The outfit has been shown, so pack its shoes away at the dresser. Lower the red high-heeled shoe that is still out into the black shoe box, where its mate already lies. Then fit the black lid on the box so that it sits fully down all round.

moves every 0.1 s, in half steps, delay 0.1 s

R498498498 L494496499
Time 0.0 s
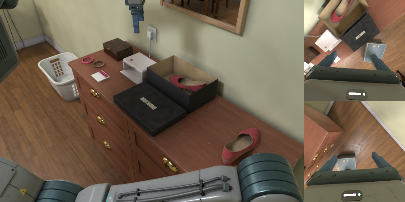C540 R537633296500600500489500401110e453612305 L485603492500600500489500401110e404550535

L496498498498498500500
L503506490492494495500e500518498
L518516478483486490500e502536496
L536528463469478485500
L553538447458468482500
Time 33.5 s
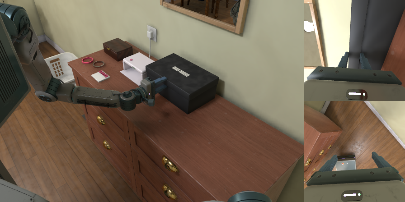C540 R537657296500600500489500401110e453636305 L511675496578500563500600500035e379665474

hold
hold
L498500498500500500521
hold
R498498500
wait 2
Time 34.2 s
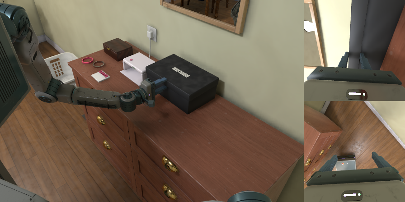C540 R536657296500600500489500401110e453636305 L511676496578500563500600500041e380665474

hold
L492496497
L475494484
L455488466
L433472447
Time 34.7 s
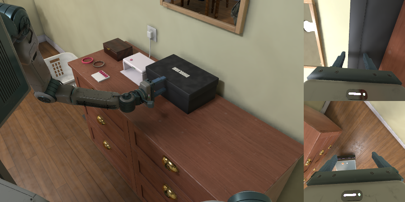C540 R537657296500600500489500401110e453636305 L509676493578500563500600500056e377665473

L420456436
L425448441
L438454452
L463468470
hold
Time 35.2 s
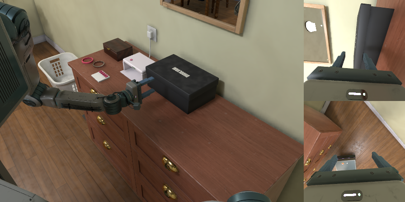C540 R536657296500600500489500401110e453636305 L496668483578501563499600500056e365665468

hold
hold
hold
hold
hold
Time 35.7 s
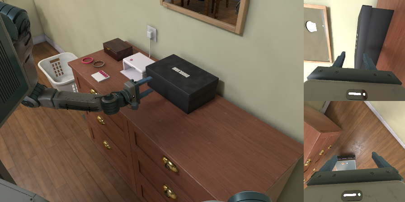C540 R537657296500600500489500401110e453636305 L495667482578500563500600500056e363665467

hold
L498498500
hold
L498498500
hold
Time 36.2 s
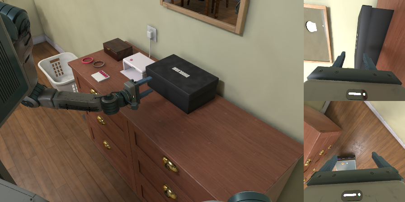C540 R537657296500600500489500401110e453636305 L495667482578500563500600500056e363665467

hold
hold
hold
hold
hold
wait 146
done
